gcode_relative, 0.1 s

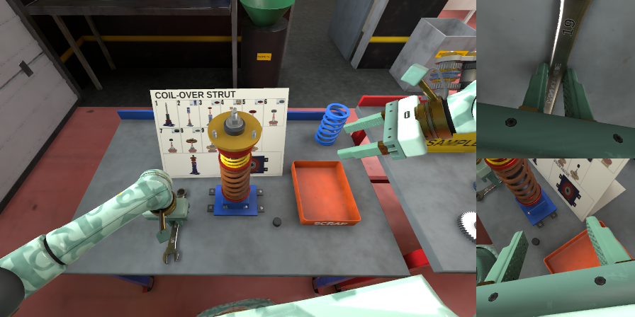R 400 -294 314, 41 57 -71, 82 -58 1, 70. L 409 136 13, 0 0 -100, 19 98 0, 19. Base. Head -10 53. Camera 147 -13 645, 59 -11 -80, -17 -98 0

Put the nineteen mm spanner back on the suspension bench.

T2 G91 G1 X0.0 Y0.0 Z0.0 A0.0 B0.0 C-0.2 S45.4
